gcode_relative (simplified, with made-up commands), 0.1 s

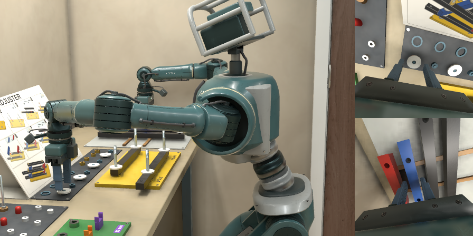R 446 -498 50, 0 0 -100, -1 100 0, 34. L 499 240 40, 0 0 -100, 1 -100 0, 51. Base. Camera -96 1515 516, 19 -96 -21, -98 -19 -2

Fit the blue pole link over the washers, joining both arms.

T1 G91 G1 X0.1 Y-0.1 Z-5.6
T2 G91 G1 X0.0 Y0.0 Z0.0 A0.0 B0.0 C0.0 S51.4
